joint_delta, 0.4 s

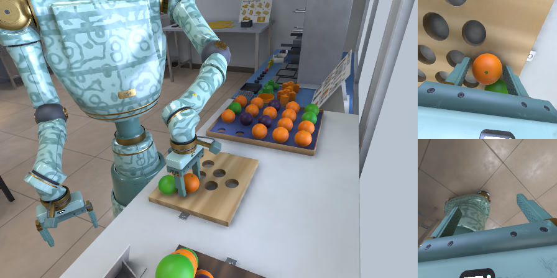R joints 5 -1 8 85 32 -105 25, 360 -283 767, 0 0 -100, 0 -100 0, 110. L joints 60 9 -81 63 88 -95 114, 486 48 887, 0 0 -100, 52 -85 0, 67. Torso joints 450. Base. Camera 1024 -159 1385, -75 39 -53, 49 87 -6

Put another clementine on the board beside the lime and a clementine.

L507510503518512485506501 B500500500
